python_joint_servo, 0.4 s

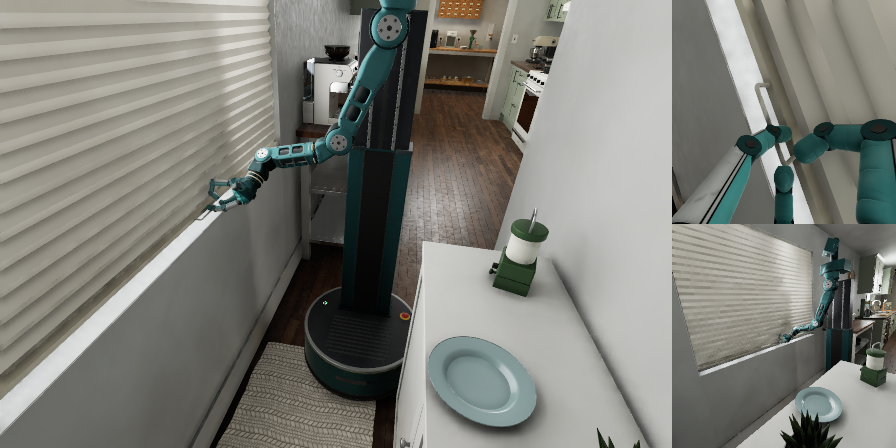R joints 85 15 63 57 -65 0, 263 -513 912, 43 -80 -42, -71 -58 39, 10, tips 0 1 152, 17 10 112, -17 10 112. Torso joints 811. Camera 1219 80 1482, -85 -15 -51, -20 98 3
arm.servo_j([1.480, 0.262, 1.099, 0.996, -1.136, 0.007])
arm.gripper.move(0.010)
arm.move_thumb(0.000, 0.001, 0.152)
arm.move_index(0.017, 0.010, 0.112)
arm.move_middle(-0.017, 0.010, 0.112)
torso.move(0.811)

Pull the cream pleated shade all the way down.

arm.servo_j([1.480, 0.328, 0.848, 1.073, -1.045, -0.163])
arm.gripper.move(0.011)
arm.move_thumb(0.000, -0.003, 0.154)
arm.move_index(0.017, 0.010, 0.113)
arm.move_middle(-0.017, 0.010, 0.113)
